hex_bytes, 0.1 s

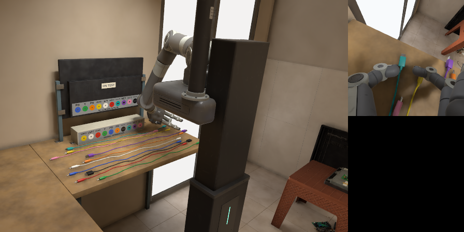R -17 641 1667, 41 70 59, 88 -15 -44, 26, tips 0 -26 158, 30 125 157, 0 24 160, -30 125 157. Base. Camera 675, 3 33 94, 100 -8 0

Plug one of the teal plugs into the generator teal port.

7F37E985A7B77EF84CD38800800800800800800800800800800800800800800800
